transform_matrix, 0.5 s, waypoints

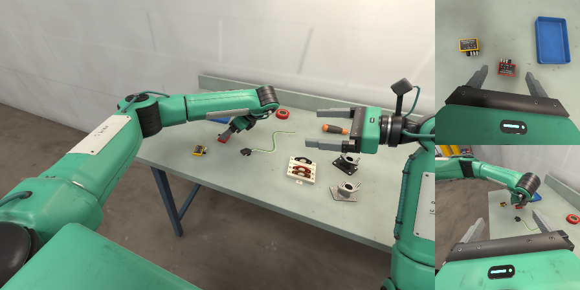R 580 -46 246, 16 93 -34, 99 -13 9, 110. L 700 226 62, 7 59 -81, 99 -11 1, 86. Camera 132 32 549, 66 28 -69, 39 -92 0
right matrix: -0.038 0.987 0.157 0.580 0.352 -0.133 0.926 -0.046 0.935 0.091 -0.342 0.246; gripper: 0.110
left matrix: 0.087 0.993 0.073 0.700 0.801 -0.114 0.588 0.226 0.592 0.007 -0.806 0.062; gripper: 0.086

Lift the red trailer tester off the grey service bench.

right matrix: -0.039 0.987 0.157 0.579 0.352 -0.133 0.927 -0.047 0.935 0.091 -0.342 0.247
left matrix: 0.086 0.994 0.061 0.701 0.804 -0.105 0.585 0.229 0.588 -0.001 -0.809 0.047; gripper: 0.069
